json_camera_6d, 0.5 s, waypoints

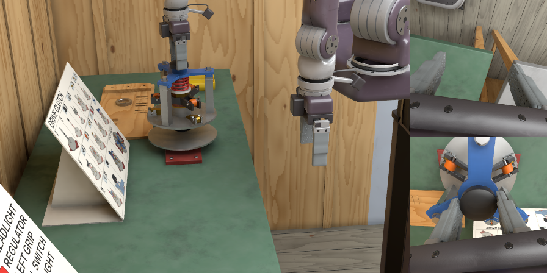R -73 -206 1886, 4 91 42, 28 39 -88, 51. L 217 24 1375, 3 91 42, 9 42 -91, 94. Base. Camera 856, -3 -91 -42
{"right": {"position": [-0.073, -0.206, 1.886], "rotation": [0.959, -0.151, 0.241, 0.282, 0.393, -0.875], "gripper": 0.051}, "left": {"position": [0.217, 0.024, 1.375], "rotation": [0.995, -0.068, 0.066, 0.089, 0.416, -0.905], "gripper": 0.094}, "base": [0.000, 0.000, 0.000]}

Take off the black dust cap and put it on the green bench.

{"right": {"position": [-0.063, -0.230, 1.860], "rotation": [0.986, -0.101, 0.133, 0.163, 0.406, -0.899], "gripper": 0.042}, "left": {"position": [0.217, 0.024, 1.375], "rotation": [0.995, -0.067, 0.067, 0.089, 0.415, -0.905], "gripper": 0.094}, "base": [0.000, 0.000, 0.000]}
